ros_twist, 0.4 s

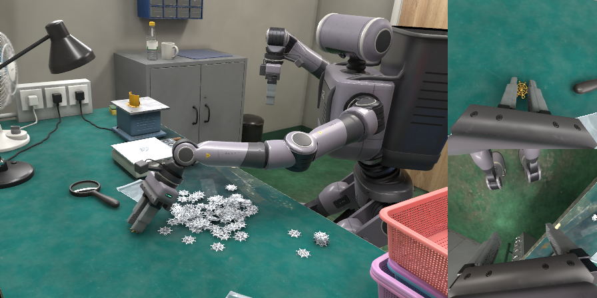R 339 36 961, 0 0 -100, 0 100 0, 94. L 630 627 768, 48 35 -80, 60 -80 1, 24. Camera 341 1413 1300, 10 -92 -37, -99 -13 5

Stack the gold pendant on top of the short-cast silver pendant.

right_twist: {linear: {x: 0.000, y: 0.000, z: 0.000}, angular: {x: 0.00, y: 0.00, z: 0.00}}
right_gripper: {position: 0.094}
left_twist: {linear: {x: 0.001, y: -0.001, z: 0.065}, angular: {x: 0.00, y: 0.00, z: 0.00}}
left_gripper: {position: 0.000}
